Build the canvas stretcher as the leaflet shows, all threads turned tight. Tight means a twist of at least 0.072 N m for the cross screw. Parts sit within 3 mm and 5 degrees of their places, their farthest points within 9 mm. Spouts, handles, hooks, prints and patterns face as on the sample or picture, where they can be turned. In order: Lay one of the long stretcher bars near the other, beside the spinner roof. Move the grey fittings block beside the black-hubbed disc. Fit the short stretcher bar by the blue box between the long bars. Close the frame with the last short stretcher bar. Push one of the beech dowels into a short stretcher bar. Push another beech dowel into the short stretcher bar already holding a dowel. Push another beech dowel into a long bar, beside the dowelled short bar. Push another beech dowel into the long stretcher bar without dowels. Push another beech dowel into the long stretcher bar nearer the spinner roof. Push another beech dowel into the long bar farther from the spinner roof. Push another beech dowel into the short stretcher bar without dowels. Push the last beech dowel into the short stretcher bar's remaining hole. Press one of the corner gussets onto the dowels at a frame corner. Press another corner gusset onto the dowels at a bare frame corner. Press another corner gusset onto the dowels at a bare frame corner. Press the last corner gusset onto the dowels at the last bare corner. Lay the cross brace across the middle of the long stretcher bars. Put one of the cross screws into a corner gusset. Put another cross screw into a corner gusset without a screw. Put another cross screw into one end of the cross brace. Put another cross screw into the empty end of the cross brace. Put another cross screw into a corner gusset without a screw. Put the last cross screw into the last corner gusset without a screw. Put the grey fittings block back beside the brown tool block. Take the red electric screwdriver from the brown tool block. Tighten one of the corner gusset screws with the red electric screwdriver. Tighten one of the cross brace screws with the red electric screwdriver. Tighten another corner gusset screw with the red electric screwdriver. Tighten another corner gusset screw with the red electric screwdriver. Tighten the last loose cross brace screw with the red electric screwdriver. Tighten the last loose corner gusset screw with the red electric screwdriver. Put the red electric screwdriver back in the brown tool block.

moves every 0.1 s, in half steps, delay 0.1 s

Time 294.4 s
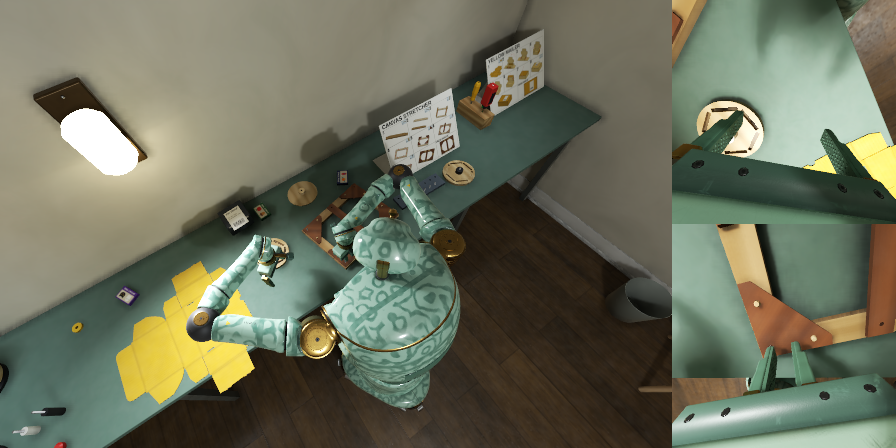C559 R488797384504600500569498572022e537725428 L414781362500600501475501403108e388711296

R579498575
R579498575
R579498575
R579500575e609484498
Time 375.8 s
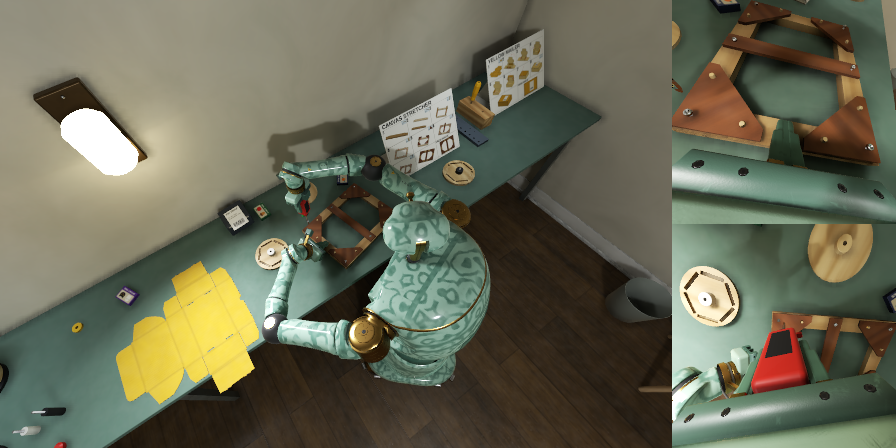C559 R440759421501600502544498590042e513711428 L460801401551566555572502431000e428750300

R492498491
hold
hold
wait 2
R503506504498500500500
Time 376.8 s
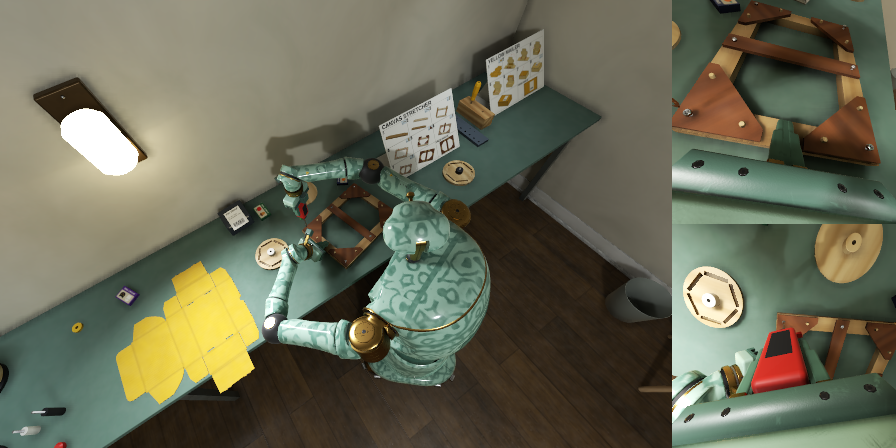C559 R439762420500600501544499590042e511713426 L460801401551566555572502431000e428750300

hold
hold
R500502500
R498508500
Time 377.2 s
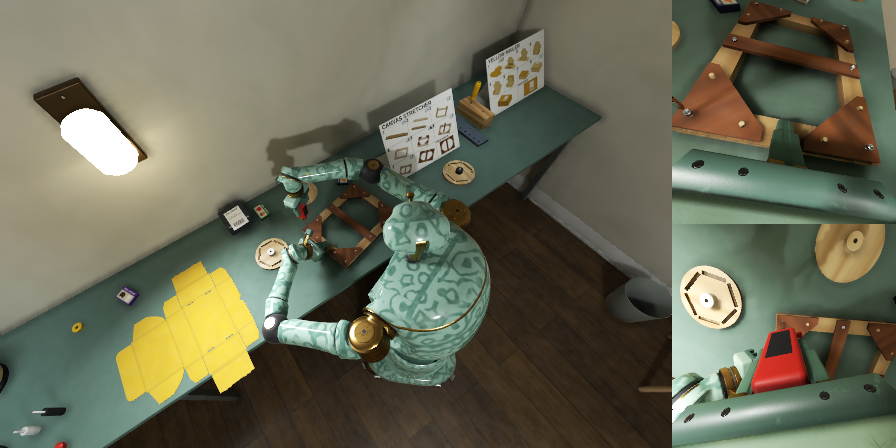C559 R439763420500600501544499590042e511713427 L460801401551566555572502431000e428750300

R498512500
R500514500
hold
hold
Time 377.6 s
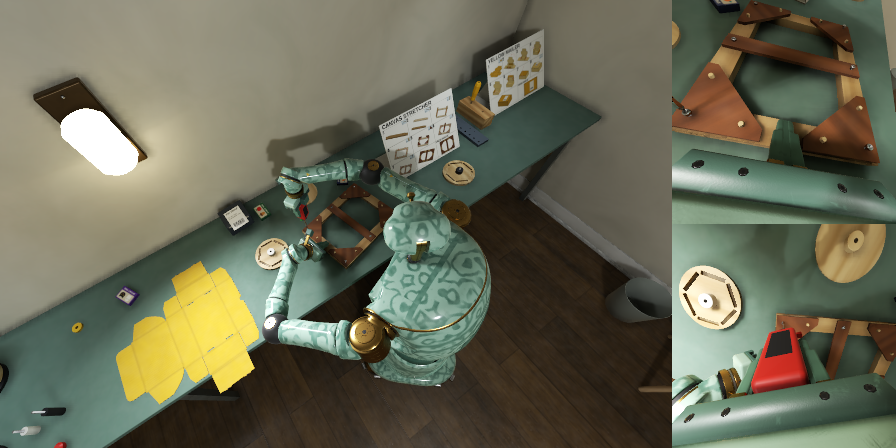C559 R439764420500600501544499590042e511714427 L460801401551566555572502431000e428750300

R496516501
hold
hold
hold
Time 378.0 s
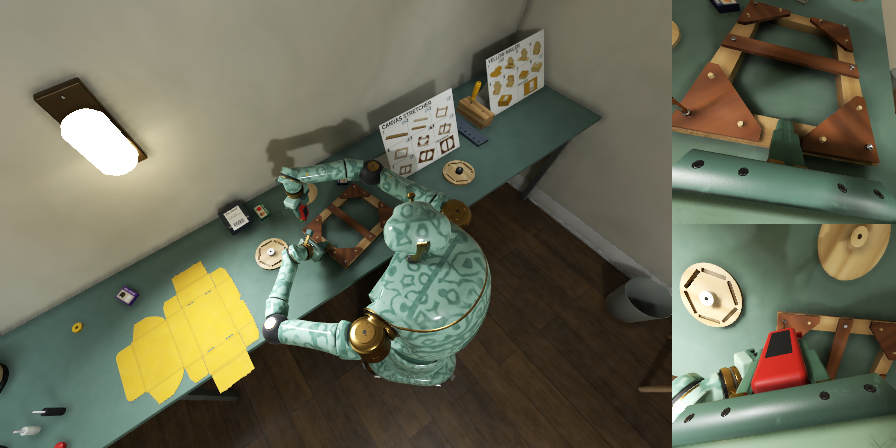C559 R439764420500600499543500590042e511714426 L460801401551566555572502431000e428750300

hold
hold
R496516501498502502500
hold
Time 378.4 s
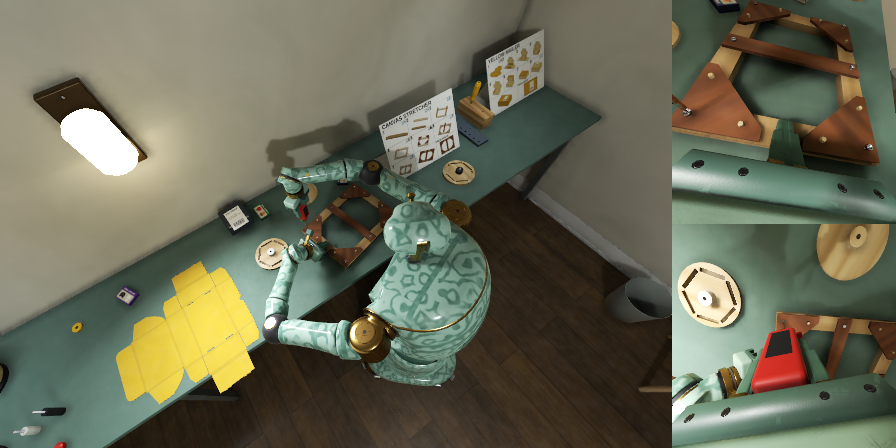C559 R439764420501600500544500590042e510714426 L460801401551566555572502431000e428750300

hold
hold
hold
hold
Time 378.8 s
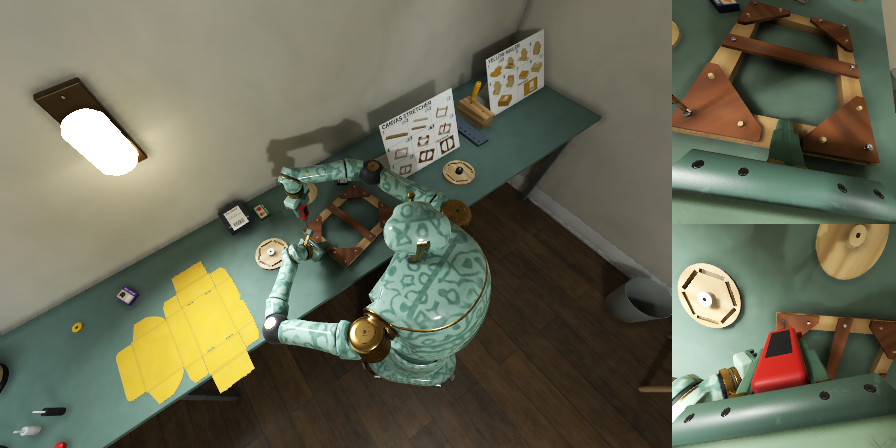C559 R439764420501600499544500590042e511714426 L460801401551566555572502431000e428750300

hold
R500514502
hold
R494514503
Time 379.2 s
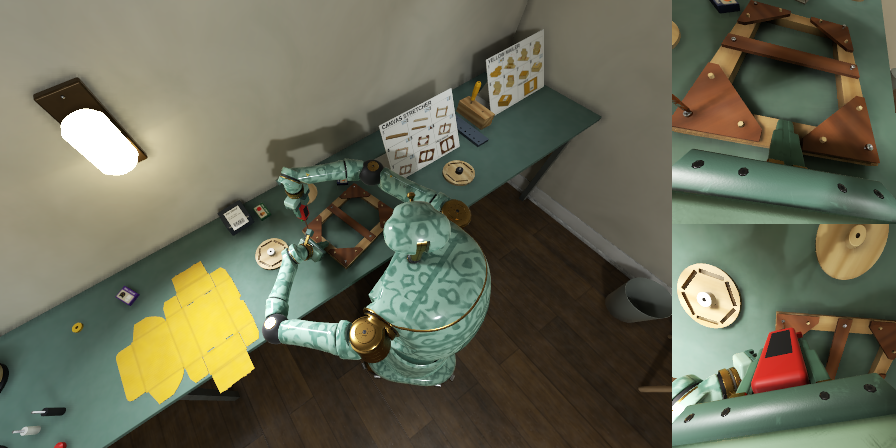C559 R439764420501600499544500590042e511714426 L460801401551566555572502431000e428750300

hold
R500514502
hold
hold
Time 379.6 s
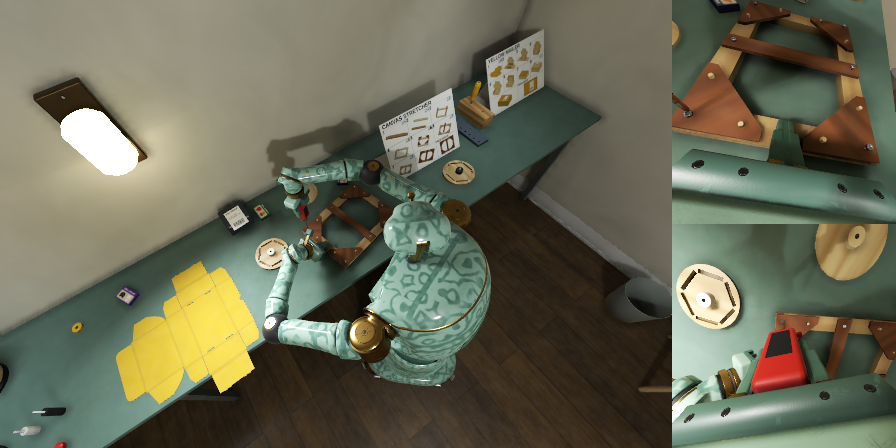C559 R440765420501600500544499590042e511714427 L460801401551566555572502431000e428750300

hold
R499514504
hold
hold
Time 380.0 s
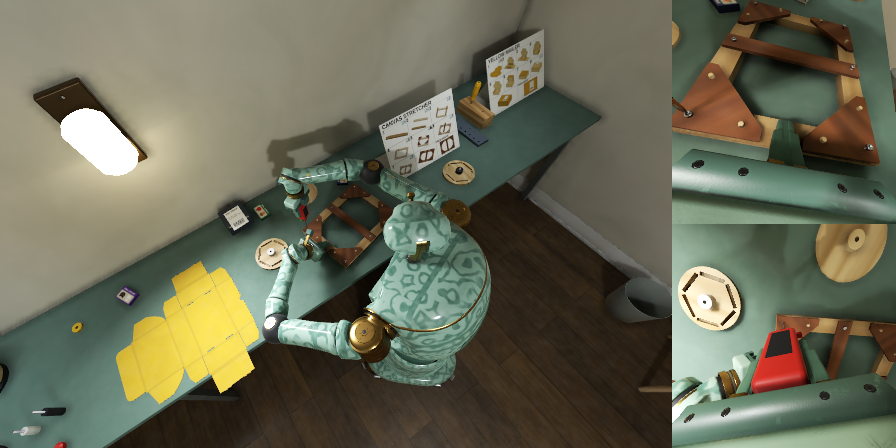C559 R439765421500600501544499590042e511715427 L460801401551566555572502431000e428750300

R500514500
hold
hold
R498512502502502502500
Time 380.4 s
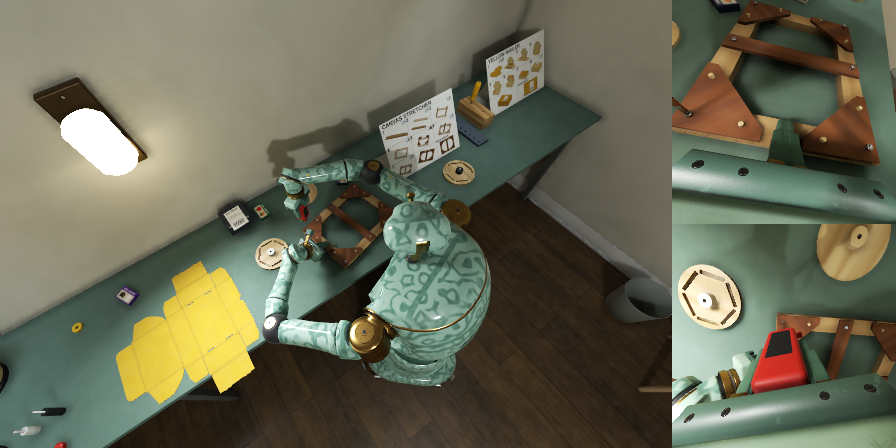C559 R439765420500600500544500590042e511715427 L460801401551566555572502431000e428750300

hold
hold
hold
hold
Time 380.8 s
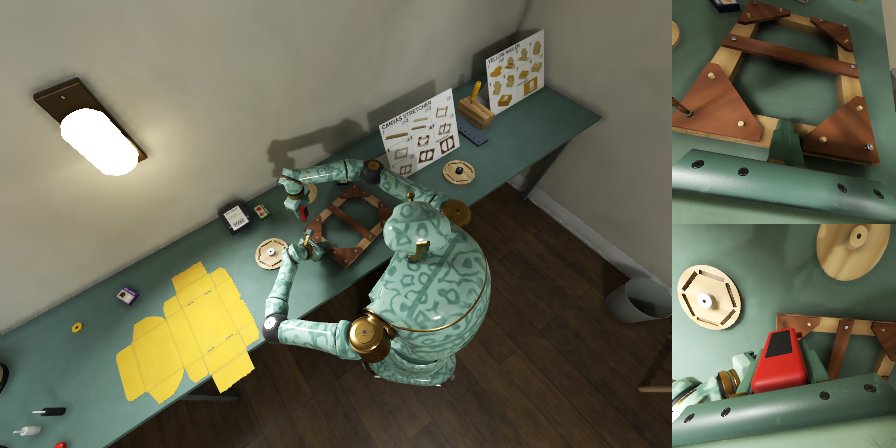C559 R439765420500600500545500590042e511715427 L460801401551566555572502431000e428750300

hold
R498498500500500500500 L500500500500500500500
hold
hold
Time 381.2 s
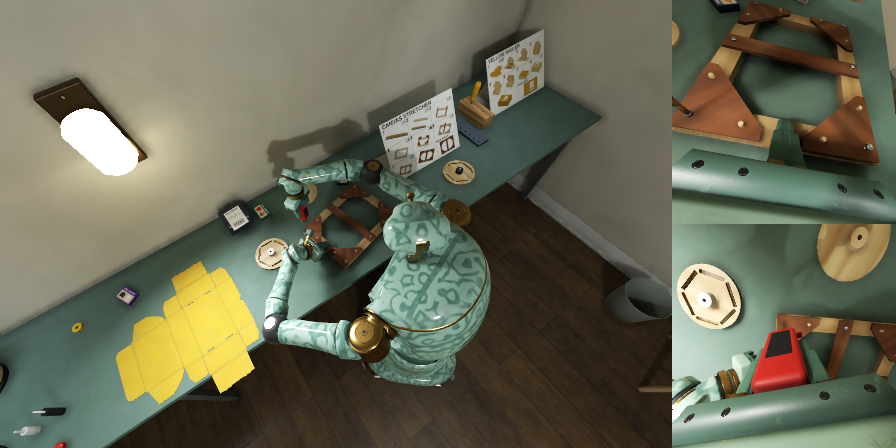C559 R439765420500600501543499590042e511715427 L460801401551566556572502431000e428750300

R502498500
hold
L500502500
R502500500500496500500 L500504500
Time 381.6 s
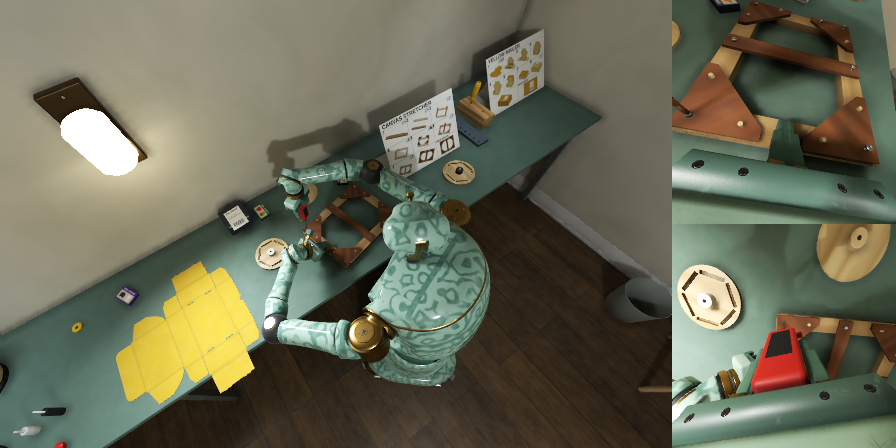C559 R439765420500600501544499590042e511715427 L460801401551566555572502431000e428750300

R502500500500492500500 L502506500
R502498500 L502506500
R502496500
R500492500
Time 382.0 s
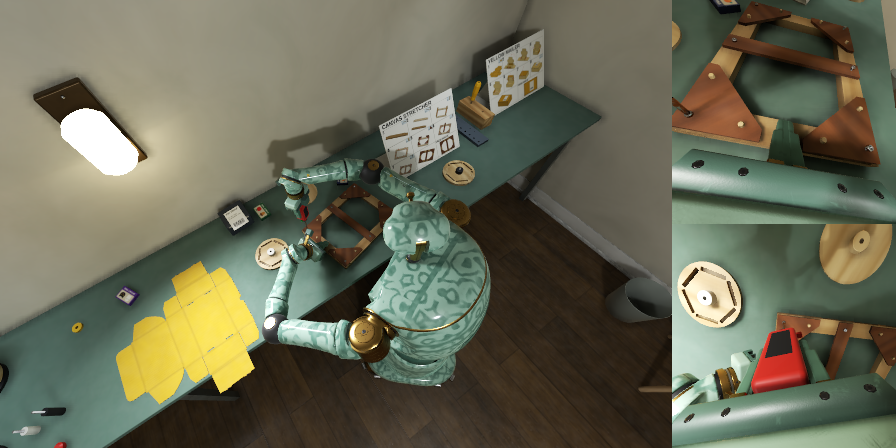C559 R439765420500600501541500591042e511715428 L460801401551566556573502431000e428750300

R502488500
R502490500500498500500
hold
hold
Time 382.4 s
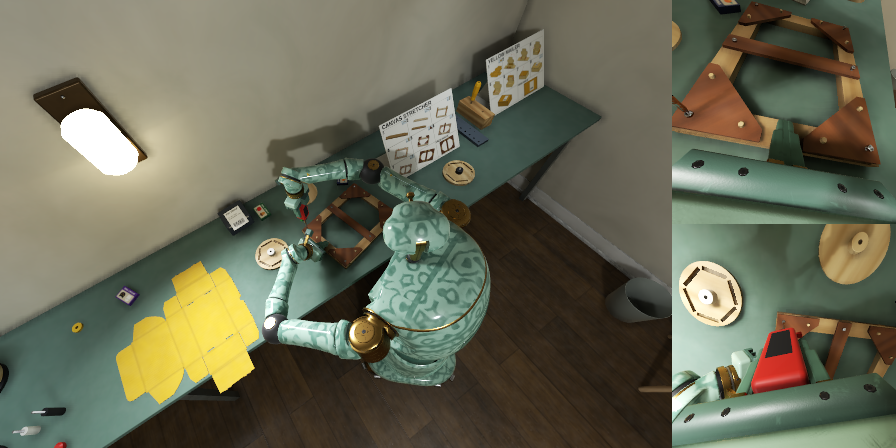C559 R439764420500600500540500592042e511714427 L460801401551566556573502431000e428751300

R504476497
R509452492
R514424485
R519408480
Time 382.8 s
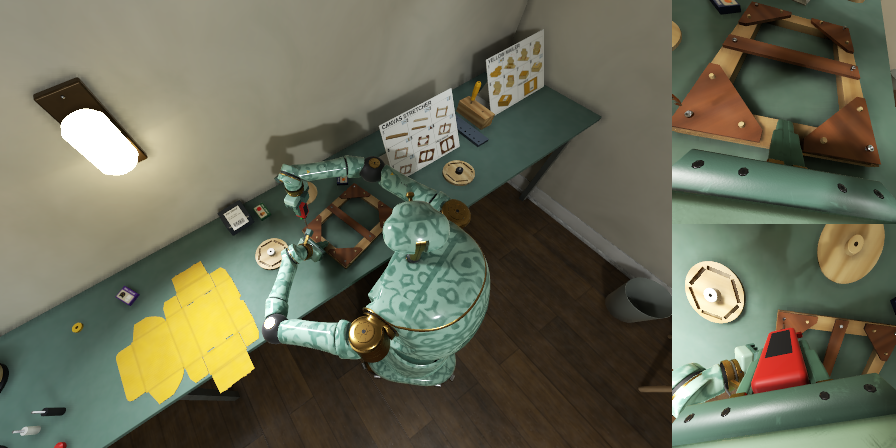C559 R440758419500600500540500592042e512711427 L460801401551566556573502431000e428751300

R522396478
R524394477
R526394475
R531398472
